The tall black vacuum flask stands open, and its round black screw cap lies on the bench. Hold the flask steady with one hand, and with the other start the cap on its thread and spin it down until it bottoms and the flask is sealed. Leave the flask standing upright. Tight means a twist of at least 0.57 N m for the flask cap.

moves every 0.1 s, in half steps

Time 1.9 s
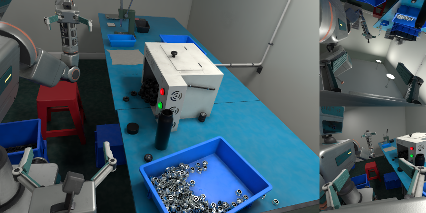C537 R458594330474509596597505526144e426656255 L416577473536507407593505536144e391655516

hold
R504504504500502500500 L502500498504496504500
R508508508498504500496 L502500492510492508500
R514512512498506500500 L504500488514488512500
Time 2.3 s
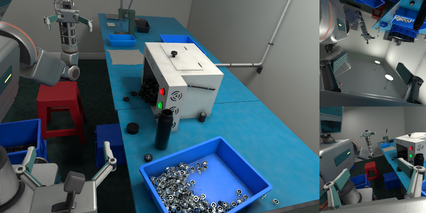C537 R459594331475509596597505524140e426656255 L416577472538511408592506539144e391654517

R516514514498506500496 L504500486518486514497
R520518518496508500500 L504500486518486516500
R524522524496510500497 L504500486518484516495
R527526531496512500500 L504500482518482518500
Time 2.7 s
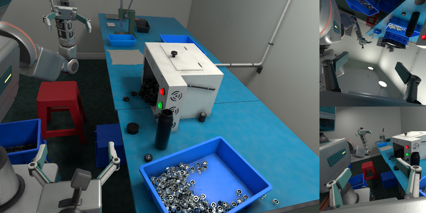C537 R461597333479511597598505521133e425657255 L417577470543522412588510546138e388647523

R529530533496512500496 L506502478520480522496
R533532537496512500500 L511502472519478526500
R533532539494512500497 L513504466519476530496
R533532541494514500500 L517506462517472534500e487410546
